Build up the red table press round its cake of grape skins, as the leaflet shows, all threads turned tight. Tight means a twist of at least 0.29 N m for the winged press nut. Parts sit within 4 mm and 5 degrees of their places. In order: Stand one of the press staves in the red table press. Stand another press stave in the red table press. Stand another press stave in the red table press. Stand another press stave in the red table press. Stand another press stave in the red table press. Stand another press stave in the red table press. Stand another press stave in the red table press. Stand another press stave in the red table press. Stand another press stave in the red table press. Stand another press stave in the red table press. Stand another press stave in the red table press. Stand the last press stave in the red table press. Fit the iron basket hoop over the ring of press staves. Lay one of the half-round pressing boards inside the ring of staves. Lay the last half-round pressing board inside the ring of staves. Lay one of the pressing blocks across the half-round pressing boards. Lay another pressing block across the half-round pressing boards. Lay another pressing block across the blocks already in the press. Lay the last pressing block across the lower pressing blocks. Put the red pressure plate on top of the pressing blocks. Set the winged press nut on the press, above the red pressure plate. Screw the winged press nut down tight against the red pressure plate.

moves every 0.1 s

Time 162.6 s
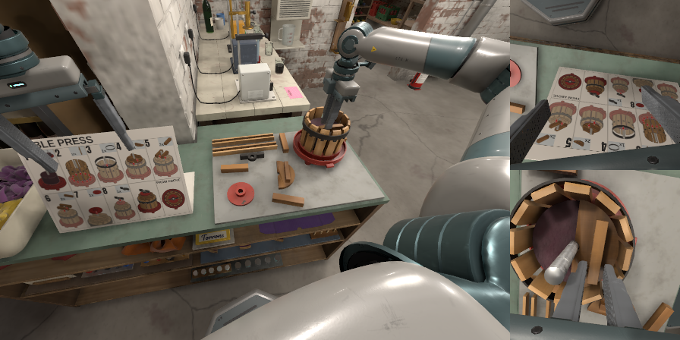C550 R565606395500600500518500402023e627539336 L416571321500600500410500457128e356516262

R474470475500470500500
R464488466500459500500
R458505461500452500500
R457516459500450500500
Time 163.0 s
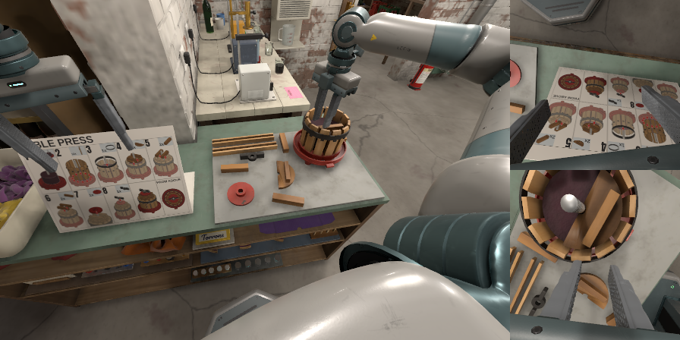C550 R555599386500600500556500417038e625535338 L416571321500600500410500457128e356516262

R457523459499450500500e484498514
R458528460499452500500
R461533462499454500500
R464540465500459501500
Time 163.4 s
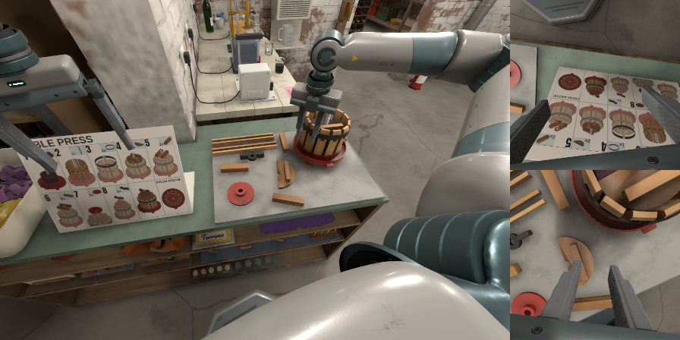C550 R541608374501600500592499461038e619535342 L416571321500600500410500457128e356516262

R470547470500465501500
R477551477500473501500
R485551484499482501500e483516514
R491546490499490501500e486514511
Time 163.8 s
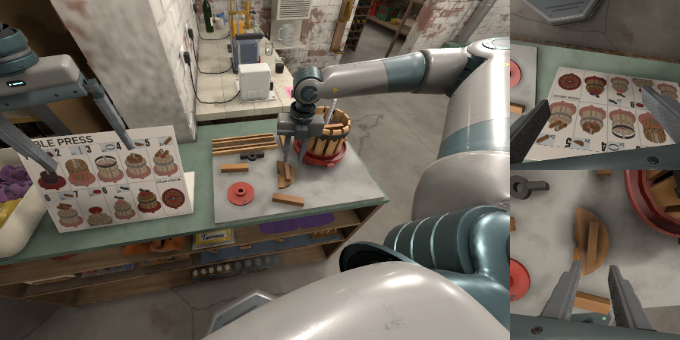C550 R532625366501600500600499495038e613540348 L416571321500600500410500457128e356516262

R495535495
R498523497
hold
R500504499501500500500
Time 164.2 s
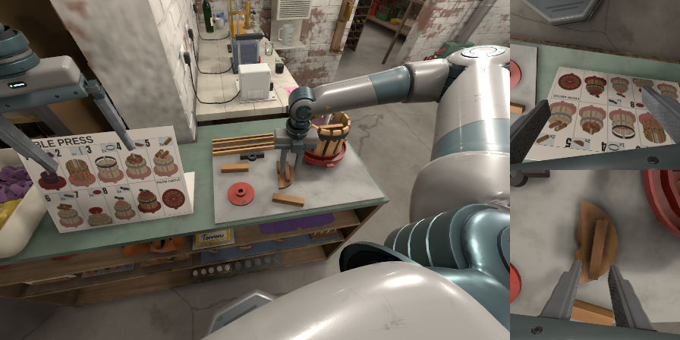C550 R531635364500600499600500499038e611543350 L416571321500600500410500457128e356516262

hold
hold
hold
R500502499
R500507499
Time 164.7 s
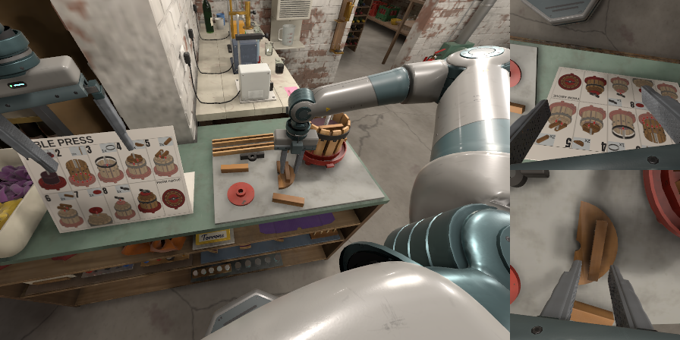C550 R531636365500600500600500499038e611544350 L416571321500600500410500457128e356516262

R500515499
R500520499
R500520499
R500516499
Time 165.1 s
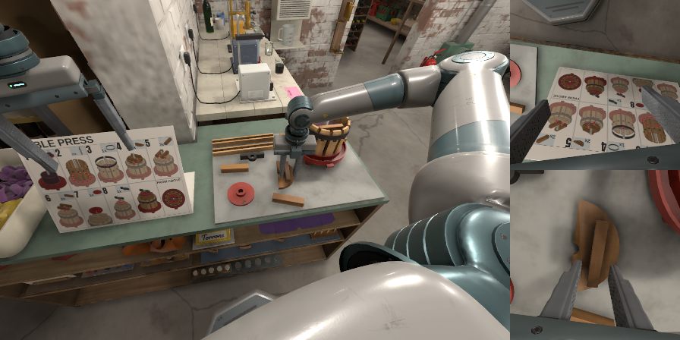C550 R531642365500600500600500499038e610546350 L416571321500600500410500457128e356516262

hold
R500503498
hold
R499499498500500500462
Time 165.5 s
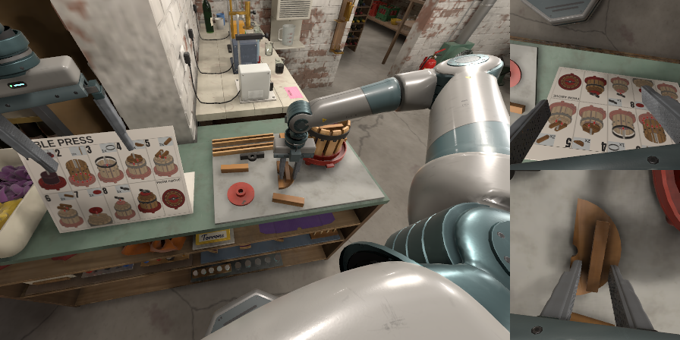C550 R531644364500600500600500499038e610548351 L416571321500600500410500457128e356516262

R499499499
hold
hold
hold
R500499499
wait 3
R500493499
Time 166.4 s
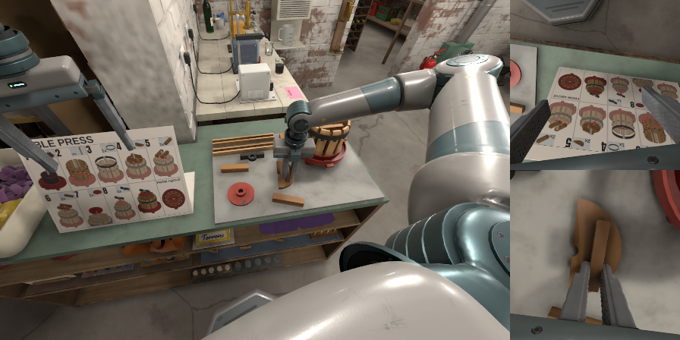C550 R531644365500600500600500499015e610548351 L416571321500600500410500457128e356516262

R500484499
R500469499
R500455499e504481496
R501442500500499500500e505476494
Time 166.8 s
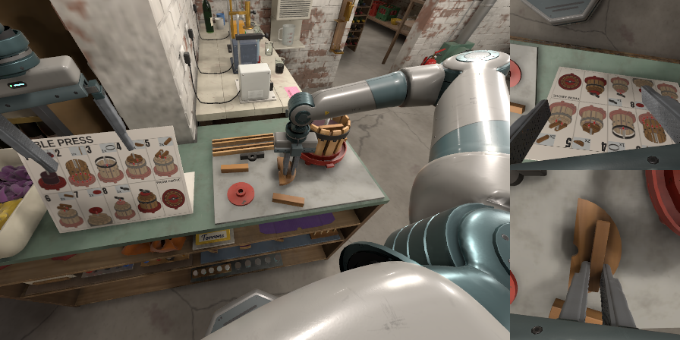C550 R531636364500600500600500499015e611545349 L416571321500600500410500457128e356516262

R503435503500497500500e507474492
R507434508500491500500e510476490
R512436515500485500500
R519441524500476500500
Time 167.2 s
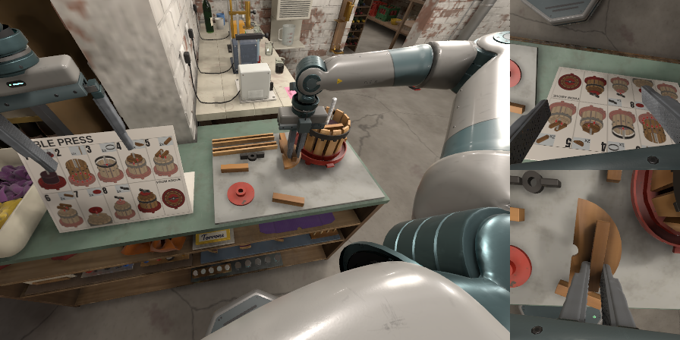C550 R533615367500600500600500507015e615536346 L416571321500600500410500457128e356516262

R526447532500470499500
R530453538500464499500
R533456541500461499500
R533458542500459500500
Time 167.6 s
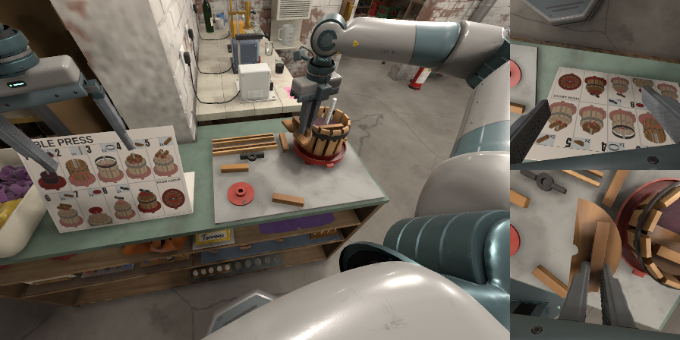C550 R543598379500600499590500544015e619533342 L416571321500600500410500457128e356516262

R534458543501459500500e501491497
R534459543501459500500e498489499
R534459543501459500500e494488502
R533459543501458499500e490488505
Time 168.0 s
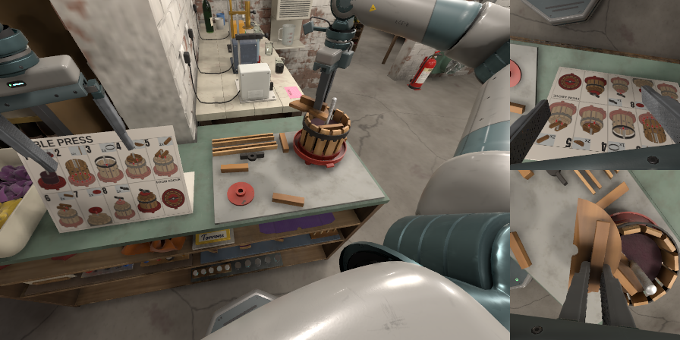C550 R554584394499600499560501580015e620530341 L416571321500600500410500457128e356516262

R533459543501458499500e487487507
R533459543501458499500
R534465543501459500500
R531487540501462500500
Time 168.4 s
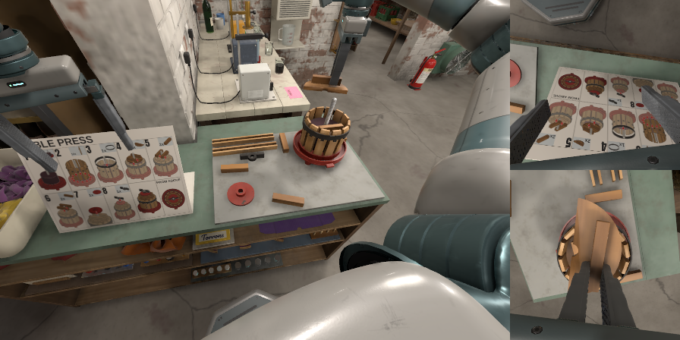C550 R566572409499600499515501599015e615526343 L416571321500600500410500457128e356516262

R527514534501467499500
R518541523501477499500
R510556512
R504561503e507523500
